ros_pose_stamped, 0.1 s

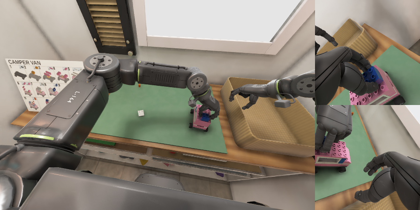R 473 -298 183, 1 0 -100, 76 65 0, 44, tips 12 11 105, 20 67 106, 6 67 105, -9 34 55, -18 33 50. L 416 -169 134, -4 -1 -100, 11 99 -1, 26, tips 13 -19 105, 19 -57 105, 6 -57 105, -9 -36 47, -18 -35 42. Base. Head 8 51. Camera 128 9 539, 62 9 -78, 15 -99 0
right_pose: {position: {x: 0.4728, y: -0.2980, z: 0.1827}, orientation: {x: 0.419, y: 0.908, z: 0.001, w: 0.003}}
right_gripper: {position: 0.0438}
right_thumb: {thumb_x: 0.0125, thumb_y: 0.0108, thumb_z: 0.1048}
right_index: {index_x: 0.0197, index_y: 0.0671, index_z: 0.1056}
right_middle: {middle_x: 0.0057, middle_y: 0.0673, middle_z: 0.1054}
right_ring: {ring_x: -0.0086, ring_y: 0.0341, ring_z: 0.0553}
right_little: {little_x: -0.0177, little_y: 0.0325, little_z: 0.0495}
left_pose: {position: {x: 0.4158, y: -0.1692, z: 0.1345}, orientation: {x: -0.053, y: -0.998, z: 0.005, w: 0.018}}
left_gripper: {position: 0.0261}
left_thumb: {thumb_x: 0.0126, thumb_y: -0.0187, thumb_z: 0.1046}
left_index: {index_x: 0.0190, index_y: -0.0574, index_z: 0.1052}
left_middle: {middle_x: 0.0058, middle_y: -0.0575, middle_z: 0.1050}
left_ring: {ring_x: -0.0088, ring_y: -0.0360, ring_z: 0.0470}
left_little: {little_x: -0.0183, little_y: -0.0353, little_z: 0.0424}
base: {forward: 0.0000, left: 0.0000, turn_left: 0.000}
head: {pan: 0.148, tilt: 0.895}

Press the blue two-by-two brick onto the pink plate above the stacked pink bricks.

right_pose: {position: {x: 0.4732, y: -0.2983, z: 0.1826}, orientation: {x: 0.419, y: 0.908, z: 0.000, w: 0.003}}
right_gripper: {position: 0.0437}
right_thumb: {thumb_x: 0.0126, thumb_y: 0.0106, thumb_z: 0.1048}
right_index: {index_x: 0.0196, index_y: 0.0666, index_z: 0.1056}
right_middle: {middle_x: 0.0057, middle_y: 0.0668, middle_z: 0.1053}
right_ring: {ring_x: -0.0087, ring_y: 0.0341, ring_z: 0.0549}
right_little: {little_x: -0.0175, little_y: 0.0323, little_z: 0.0493}
left_pose: {position: {x: 0.4156, y: -0.1692, z: 0.1320}, orientation: {x: -0.052, y: -0.998, z: 0.004, w: 0.019}}
left_gripper: {position: 0.0107}
left_thumb: {thumb_x: 0.0176, thumb_y: -0.0487, thumb_z: 0.0936}
left_index: {index_x: 0.0180, index_y: -0.0429, index_z: 0.1011}
left_middle: {middle_x: 0.0048, middle_y: -0.0450, middle_z: 0.1000}
left_ring: {ring_x: -0.0090, ring_y: -0.0362, ring_z: 0.0469}
left_little: {little_x: -0.0179, little_y: -0.0345, little_z: 0.0430}
head: {pan: 0.146, tilt: 0.895}
